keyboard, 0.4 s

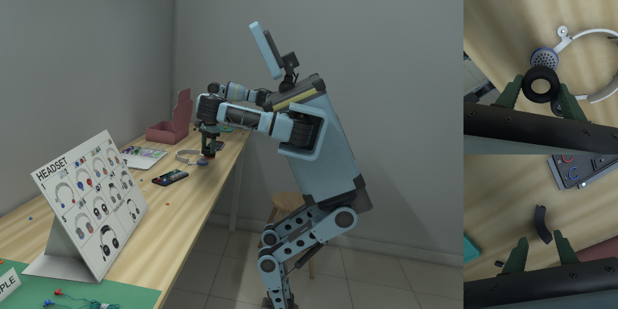R -79 490 2146, -1 100 -1, -44 -1 -90, 44. L -63 509 1659, 1 100 0, -62 1 78, 59. Base. Camera 586, 3 30 95, 99 -10 0

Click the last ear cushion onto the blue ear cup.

R> w2 L> f1 w2 x10
